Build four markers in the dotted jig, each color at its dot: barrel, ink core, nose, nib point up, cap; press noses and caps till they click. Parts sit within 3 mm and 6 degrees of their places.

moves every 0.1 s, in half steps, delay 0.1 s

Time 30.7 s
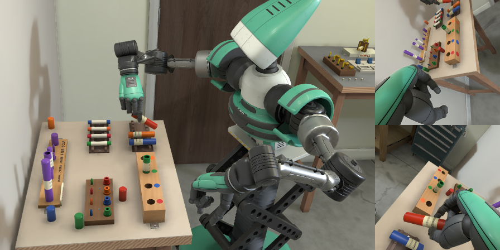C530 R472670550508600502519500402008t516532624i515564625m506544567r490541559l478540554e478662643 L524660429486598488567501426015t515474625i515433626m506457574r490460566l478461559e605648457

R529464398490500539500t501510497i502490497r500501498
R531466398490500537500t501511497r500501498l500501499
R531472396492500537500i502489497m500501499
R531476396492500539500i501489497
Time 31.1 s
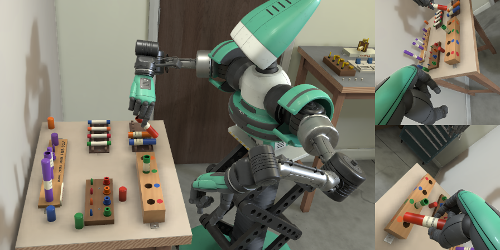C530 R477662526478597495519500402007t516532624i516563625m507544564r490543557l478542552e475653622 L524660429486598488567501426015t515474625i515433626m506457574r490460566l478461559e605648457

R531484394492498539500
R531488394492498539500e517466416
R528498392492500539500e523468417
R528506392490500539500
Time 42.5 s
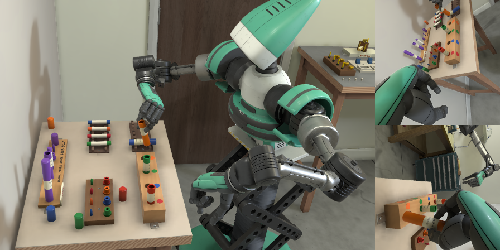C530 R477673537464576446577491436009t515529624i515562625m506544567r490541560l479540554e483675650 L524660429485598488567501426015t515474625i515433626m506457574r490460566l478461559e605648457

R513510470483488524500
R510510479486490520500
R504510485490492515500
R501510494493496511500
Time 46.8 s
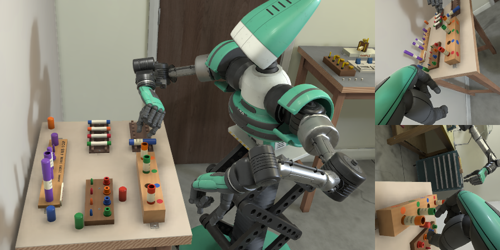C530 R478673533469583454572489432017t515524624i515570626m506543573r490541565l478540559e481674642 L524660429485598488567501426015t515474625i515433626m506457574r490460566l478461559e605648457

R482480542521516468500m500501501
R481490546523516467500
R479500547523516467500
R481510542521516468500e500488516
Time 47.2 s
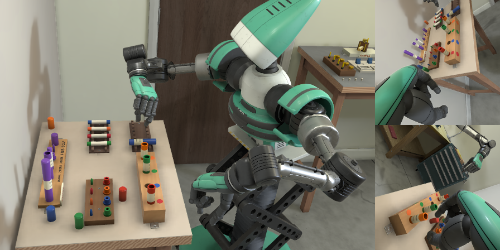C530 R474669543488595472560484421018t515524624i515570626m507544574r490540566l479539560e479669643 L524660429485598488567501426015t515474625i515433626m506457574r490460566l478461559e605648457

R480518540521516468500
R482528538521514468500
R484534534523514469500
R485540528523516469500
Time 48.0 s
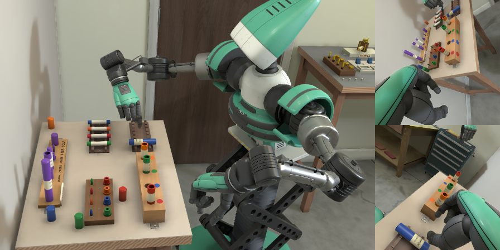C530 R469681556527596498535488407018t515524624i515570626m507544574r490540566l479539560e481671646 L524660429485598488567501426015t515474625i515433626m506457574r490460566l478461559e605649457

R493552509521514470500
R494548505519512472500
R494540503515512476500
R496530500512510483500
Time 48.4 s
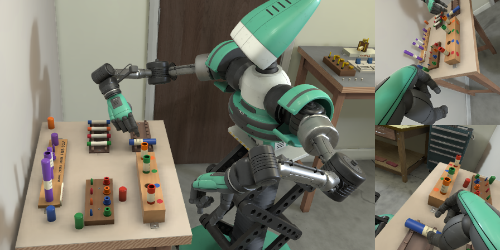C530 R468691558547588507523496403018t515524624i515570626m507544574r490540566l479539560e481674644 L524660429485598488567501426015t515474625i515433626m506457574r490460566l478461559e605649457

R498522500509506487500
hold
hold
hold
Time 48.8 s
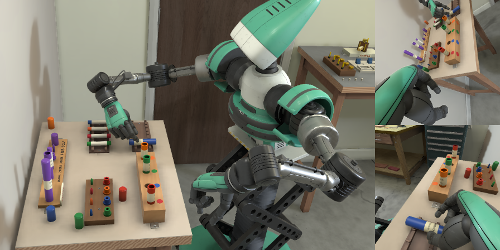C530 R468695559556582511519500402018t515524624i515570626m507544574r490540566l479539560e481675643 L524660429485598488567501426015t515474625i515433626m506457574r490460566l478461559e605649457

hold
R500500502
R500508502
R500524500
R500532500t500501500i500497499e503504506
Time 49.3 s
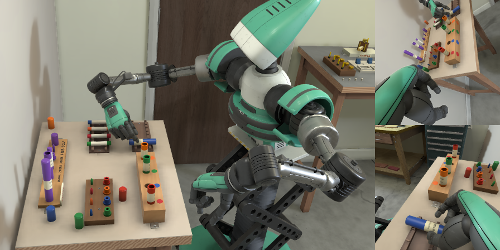C530 R468697559556582511519500402018t515524624i515570626m507544574r490540566l479539560e482676643 L524660429485598488567501426015t515474625i515433626m506457574r490460566l478461559e605649457

R500528500t500505499i501493498m500500499r500500499l500500499e503502506
R500516502t500500501i500498500m499500500r500500501l500501500e502502504
Rt500503500i500496500m500500499r500500499l500500499
Rt501507499i501493499m500500497r500500497l500500498
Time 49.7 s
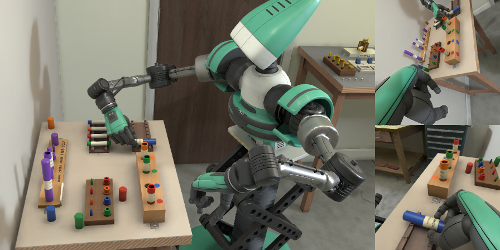C530 R468701559556582511519500402014t515526624i515566625m506544573r490540566l479539559e482677644 L524660429485598488567501426015t515474625i515433626m506457574r490460566l478461559e605648457

Rt500501500i500501500m500500501r500500501l500500501
Rt500500501i500501501r500500501
Rt500502500i500498500m500500502l501500501
Rt500507498i500492498m500500498r500501498l501500498
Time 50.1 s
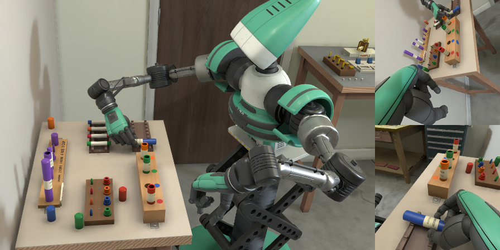C530 R468701559556582511519500402012t515528625i516566625m506544574r490540566l478539560e482677644 L524660429485598488567501426015t515474625i515433626m506457574r490460566l478461559e605648457

Rt500508498i500492498m500500497r500500497
Rm500500497r500500497l501500497
Rt500505499i501496499m500500497r500500497
R500498500i501495499m500500497r500500497l500500498
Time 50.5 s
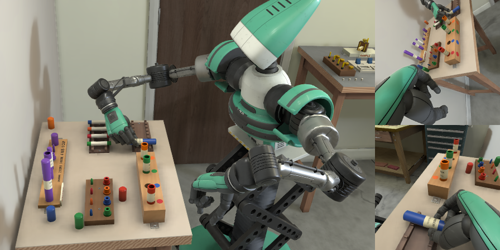C530 R468701559556582511519500402008t515530624i515563625m506544571r490540563l479539557e482677644 L524660429485598488567501426015t515474625i515433626m506457574r490460566l478461559e605648457

R500494500m500500497r500500497l500500498
R500486500t500506499m500500497r500500497l500500498
R502474500i500494498m500500497r500501498l500501498
R502464498498500504500t500507498m500500497r500501498
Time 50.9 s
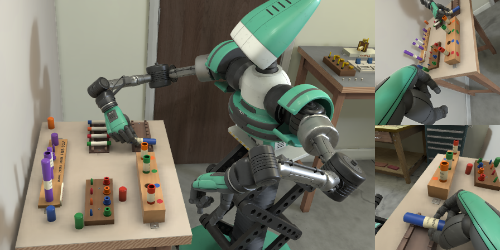C530 R468700559556582511519500402008t515530624i516563625m507544567r490540560l479539554e482676644 L524660429485598488567501426015t515474625i515433626m506457574r490460566l478461559e605648457

R504458496497500512500i501493498m500501498l500501499
R507450487496500521500t501508498m500501498r500501498l500501499
R510442479495500529500l500501498
R514438466494500533500i501492498
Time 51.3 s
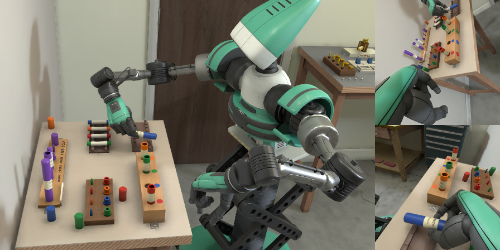C530 R469689556544589509519500402008t515531624i515563625m507545564r490542557l478541552e480672644 L524660429485598488567501426015t515474625i515433626m506457574r490460566l478461559e605648457

R518436458494500535500m500500499r499501499
R521438449492500537500
R520440445492500537500t500508498
R522444443492500537500i501491498r500501499
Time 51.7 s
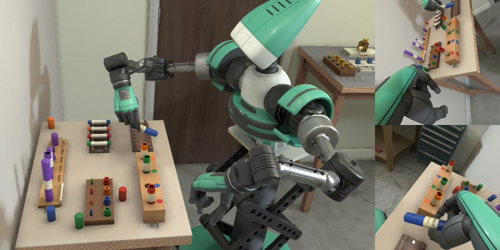C530 R472677546520598504519500402008t515531624i515563625m507545563r490542557l478541551e478667639 L524660429485598488567501426015t515474625i515433626m506457574r490460566l478461559e605648457

R522448441492500537500t500509498e488462461
R523452437492500539500t501509498i502490497
R523454435492500539500
R525458435492500539500t501511497i502489496
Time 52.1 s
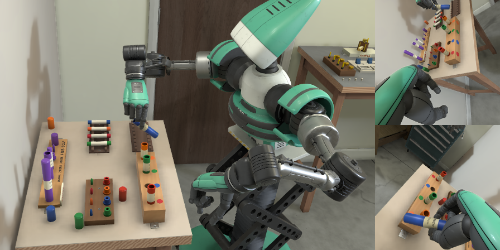C530 R475668535497600499519500402008t515531624i516562625m507545563r490543556l478541551e476661633 L524660429485598488567501426015t515474625i515433626m506457574r490460566l478461559e605648457

R523462433492500537500i501490497
R525468431492498537500
R524472429492498539500
R526478427492500539500
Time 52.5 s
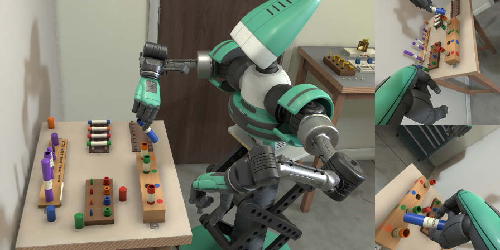C530 R479660519468594493520500402008t515531624i515562625m507545563r490543556l478541551e476653619 L524660429486598488567501426015t515474625i515433626m506457574r490460566l478461559e605648457

R526486425492500539500
R526498425492500537500
R524512427492500539500
R523532433492500539500e513494454
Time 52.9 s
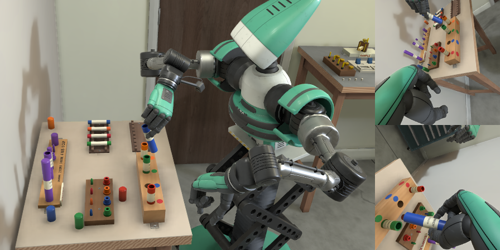C530 R483659504444582489519500402008t515531624i515562625m507545563r490543556l478541551e478649606 L524660429485598488567501426015t515474625i515433626m506457574r490460566l478461559e605648457

R520552443492498539500
R516564460492498535500
R510564477493498531500
R505554489495500525500
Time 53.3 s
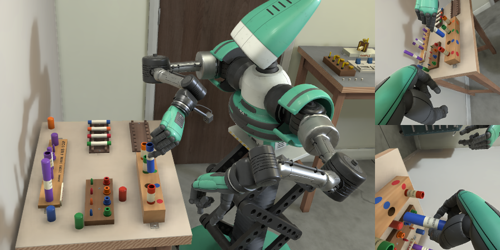C530 R486668495427567485520500402008t515531624i515562625m507545563r490543556l478541551e480650601 L524660429485598488567501426015t515474625i515433626m506457574r490460566l478461559e605648457

R504542498496500519500
R502528500497500512500
R500514500
R500504500
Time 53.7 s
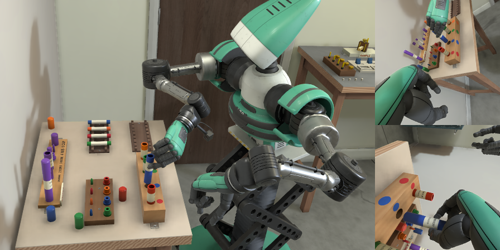C530 R486675494419557483520500402008t515531624i515562625m507545563r490543556l478541551e481655600 L524660429485598488567501426015t515474625i515433626m506457574r490460566l478461559e605648457

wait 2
R500500502
hold
R502502502
R506502501
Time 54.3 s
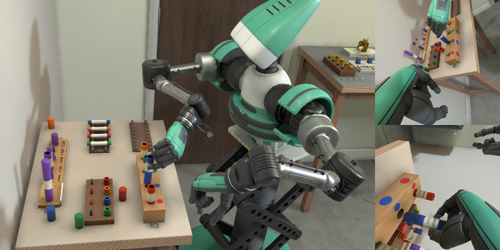C530 R486676494419557483520500402008t515531624i515562625m507545563r490543556l478541551e481655600 L524660429485598488567501426015t515474625i515433626m506457574r490460566l478461559e605648457

R508506501
R504512500500500498500
R500518500
R500520500
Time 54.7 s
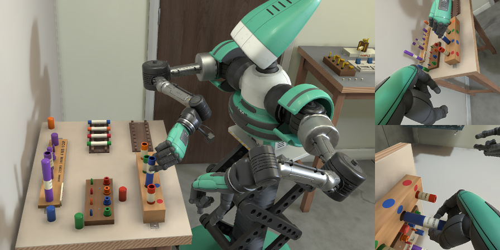C530 R487678494420557483520500402008t515531624i515562625m507545563r490543556l478541551e481656600 L524660429485598488567501426015t515474625i515433626m506457574r490460566l478461559e605648457

R500516502
hold
hold
hold
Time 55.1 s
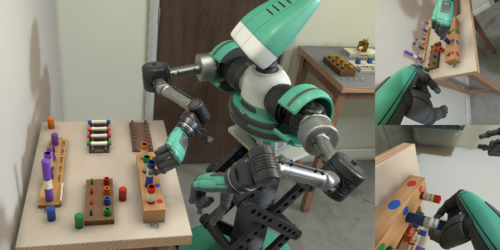C530 R487680494420558483520500402008t515531624i515562625m507545563r490543556l478541551e481657600 L524660429485598488567501426015t515474625i515433626m506457574r490460566l478461559e605648457

hold
R496520500501500494500e498504504
R492540499501500488500e499514506
R492544501
R496532500
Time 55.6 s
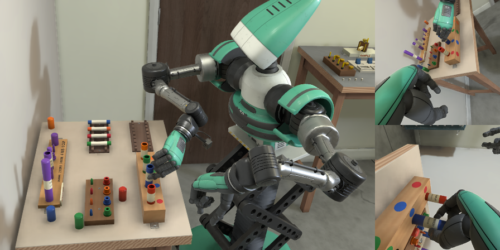C530 R486686494423562484520499402008t515531624i515562625m507545563r490543556l478541551e481659601 L524660429485598488567501426015t515474625i515433626m506457574r490460566l478461559e605648457

R500516500
hold
hold
hold
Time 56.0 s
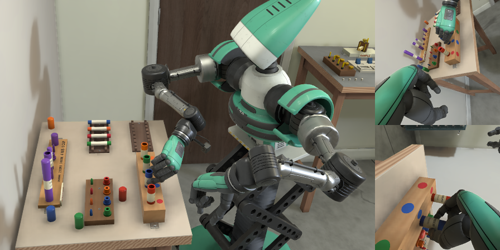C530 R486689494423562483520499402008t515531624i515562625m507545563r490543556l478541551e481661601 L524660429485598488567501426015t515474625i515433626m506457574r490460566l478461559e605648457

Rt501508498i501492498
R500498500t500503499i500497499
R500496500t500499500i500501500
R500492500t500499500i500501500
R500484502t500498500i500502500
R500474502500500498500t501500500i500499500
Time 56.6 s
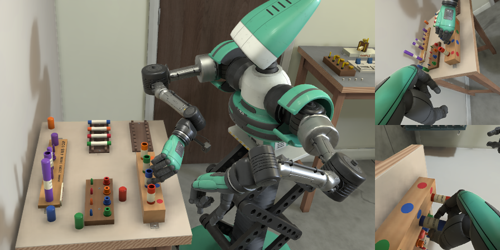C530 R486688494423562483520499402011t515529624i515564625m507545563r490543556l478541551e481660601 L524660429485598489567501426015t515474625i515433626m506457574r490460566l478461559e605648457

R498456502501500494500t500498500i500502500
R496440504503500488500m500500502r500499501l500499501
R489420513504500481500r500499502
R479410526506502477500t500499500i500501500r500499504
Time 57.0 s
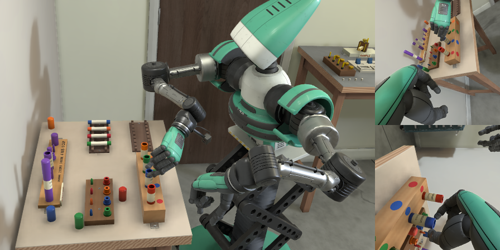C530 R486680494426565484520499402013t515528624i515566625m507545563r490543556l478541551e480657602 L524660429485598488567501426015t515474625i515433626m506457574r490460566l478461559e605648457

R465408548505502475500m500498505r500499503l501499505e486458540
R453418568505500473500m500499504r500499507l501499504e482466560
R441438583505500471500
R434460594505500471500m500500502r500499505l500500502
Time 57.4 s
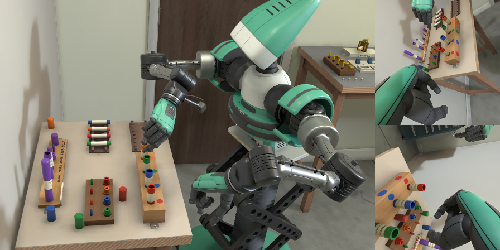C530 R479662505440579487520499402013t515527624i515567625m507543568r490541562l478539556e477649613 L524660429485598489567501426015t515474625i515433626m506457574r490460566l478461559e605649457

R430482598505502471500m500500502r500500502
R431498600507500471500l500500502
R430510598507500471500m500500502
R430518598507500471500m500500502l501500502e505516578
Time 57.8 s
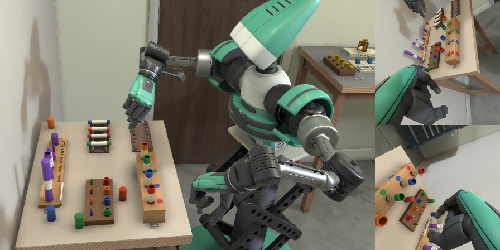C530 R465659525457590490520499402013t515527624i515567625m507543570r490541566l478539558e475652630 L524660429485598489567501426015t515474625i515433626m506457574r490460566l478461559e605649457

R430526598507502471500m500500502e508514570
R430532596507502471500m499500502e511516563
R432538594507500471500m499500502
R434540594507500473500
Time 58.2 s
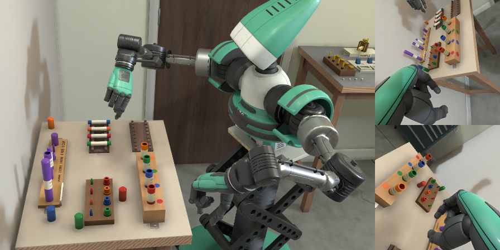C530 R453664542473596494519499402013t515527624i515567625m507543572r490541566l479539559e476655641 L524660429485598489567501426015t515474625i515433626m506457574r490460566l478461559e604649457

R436544592507502473500m500501501
R435548590507502473500
R435554588505500471500
R437558587505500471500
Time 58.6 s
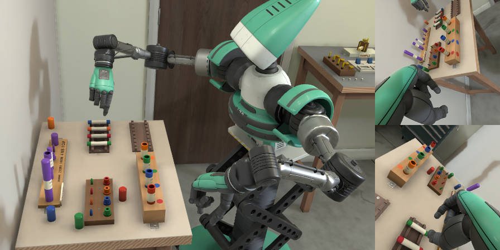C530 R440673561492600498518500402014t515527624i515567625m506543574r490541566l479539559e479659648 L524660429485598488567501426015t515474625i515433626m506457574r490460566l478461559e605649457

R439562585507500473500e500504496
R442564581507500473500e496500484
R451562570505500475500
R460560555506500479500
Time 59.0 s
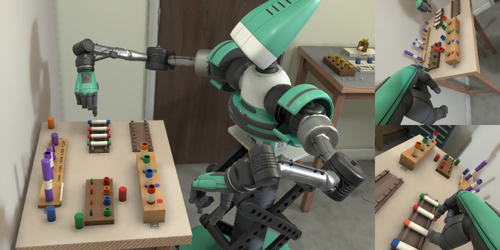C530 R428685579512599502519500402014t515527624i515567625m506544574r490541566l479539559e479660648 L524660429485598488567501426015t515474625i515433626m506457574r490460566l478461559e605648457

R472550535504500485500
R484538520505500489500
R495522511
hold
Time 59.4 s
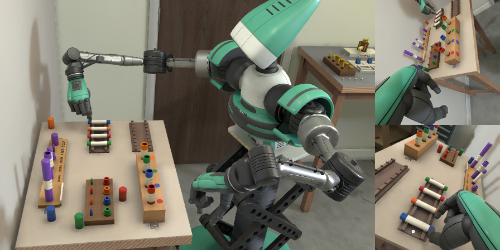C530 R423696587525597505518500402014t515527624i515567625m506544574r490541566l479539559e477661642 L524660429485598488567501426015t515474625i515433626m506457574r490460566l478461559e605648457

R500500502
hold
R500502500
R500512498
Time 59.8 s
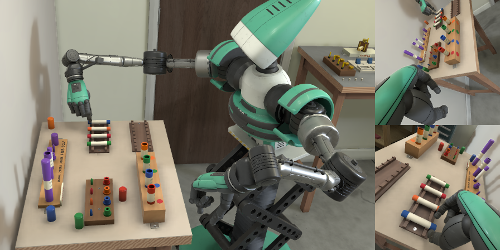C530 R422697588525597505519501402014t515527624i515567625m506544574r490541566l479539559e477661641 L524660429485598488567501426015t515474625i515433626m506457574r490460566l478461559e605648457

R500522498t500502500i499497500
R500524500t500503499i500497499
R500518500t501508498i501492498m500500498r500500498l500500498
R500510500t500499500i500499500m500500501r500499500l500500501
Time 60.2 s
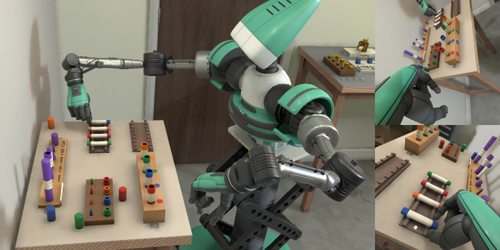C530 R422701587525597506519501402010t515529624i515564625m506544574r490541566l479539559e478663641 L524660429485598488567501426015t515474625i515433626m506457574r490460566l478461559e605648457

Rt500502500i500497500m500499500l500499500
Rt501504499i501494499m500500498r500500498l500500498
Rt501506499i501494498m500500497r500500497l501500497
Rt501507499i501492498m500500497r500500497
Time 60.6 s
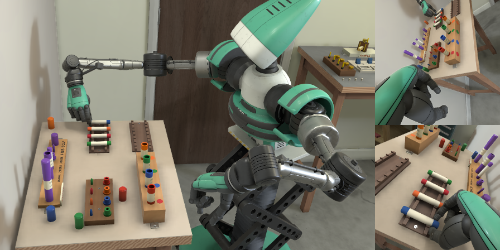C530 R422702587525597505519501402004t516533623i516560624m506543572r490540564l478539558e478663641 L524660429485598488567501426015t515474625i515433626m506457574r490460566l478461559e605648457

Rt500504499i500496499m500500497r500500497l501501498
R500496502t500501500i500499500m500500497r500500497l500500498
R500490502m500500497l500500498
R500480500t500502500m500500497r500501498l500501498
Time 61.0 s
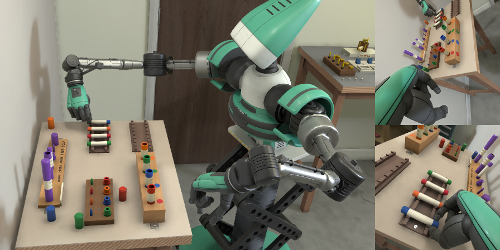C530 R422702587525597506519501402004t516533623i516559624m506544569r490540561l479540555e478663641 L524660429485598488567501426015t515474625i515433626m506457574r490460566l478461559e605648457

R502468498498500502500i500498500l500501499
R506456495497500508500m500501499r500502499
R511446491496500517500
R521436476495500525500t500503499i501496499
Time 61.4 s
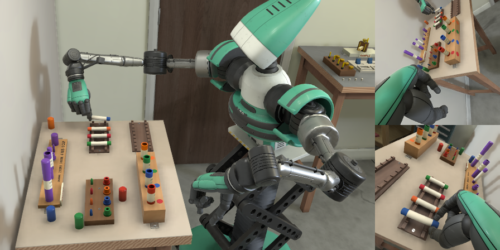C530 R423695587521598504518500402004t516533624i516560625m506544566r490541559l479540554e478662642 L524660429485598489567501426015t515474625i515433626m506457574r490460566l478461559e605648457

R534430460495500529500m500500501e513488549
R546432443494500533500e513486545
R553438432492500537500
R558446423492498537500t500505499i500496499
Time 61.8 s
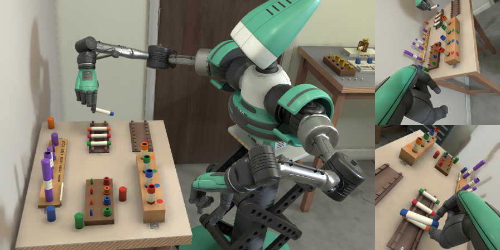C530 R430680576496600500518500402004t515533623i516559625m507544567r490542559l479540554e481659653 L524660429485598489567501426015t515474625i515433626m506457574r490460566l478461559e605648457

R562454421492498537500t500506499i500494499m500500499
R562460419492500537500t500503499i500497499
R562464419492500537500t500503499i500496498
R563468417492498537500i501496499
